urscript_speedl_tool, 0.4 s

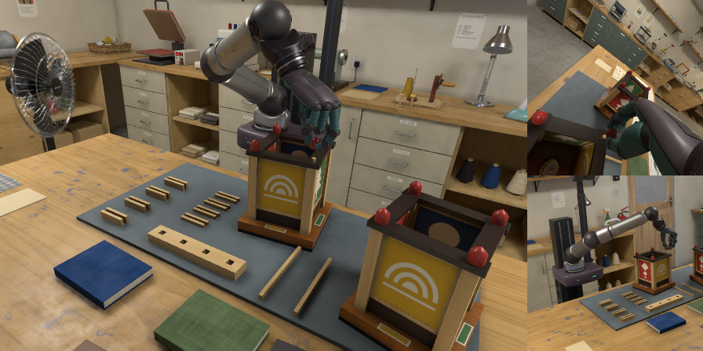R 114 237 653, 1 100 0, 79 -1 -61, 13, tips 15 31 125, 24 59 126, 6 60 125, -10 42 59, -21 41 54. Base. Camera 493, 2 44 90, 100 -5 0

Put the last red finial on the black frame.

speedl(in_tool([0.002, 0.000, 0.042, 0.00, 0.00, 0.03]), a=5)
rq_move(254)
set_thumb([0.000, 0.000, 0.000])
set_index([0.000, 0.000, 0.000])
set_middle([0.000, 0.000, 0.000])
set_ring([0.000, 0.000, 0.000])
set_little([0.000, 0.000, 0.000])
set_base([0.000, 0.000, 0.000])
